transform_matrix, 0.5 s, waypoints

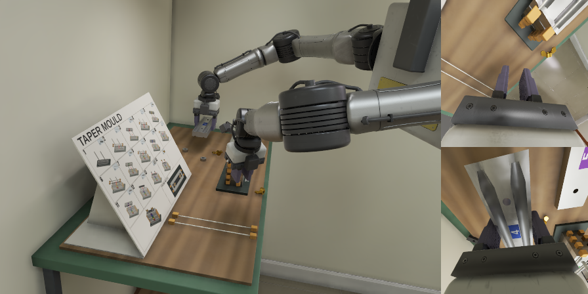R 431 -616 96, 0 -1 -100, -93 36 0, 56. L 401 -164 111, -2 -27 -96, -97 -22 8, 23. Base. Camera 658 657 542, -21 -90 -38, -98 19 8
right matrix: -0.361 -0.933 -0.001 0.431 -0.933 0.361 -0.010 -0.616 0.010 -0.003 -1.000 0.096; gripper: 0.056
left matrix: 0.233 -0.972 -0.016 0.401 -0.937 -0.220 -0.273 -0.164 0.262 0.079 -0.962 0.111; gripper: 0.023
base: 0.000 0.000 0.000

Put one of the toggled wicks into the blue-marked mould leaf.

right matrix: -0.360 -0.933 -0.002 0.411 -0.933 0.360 -0.004 -0.486 0.004 0.001 -1.000 0.166; gripper: 0.043
left matrix: 0.705 -0.708 0.037 0.393 -0.701 -0.703 -0.120 -0.075 0.111 0.059 -0.992 0.084
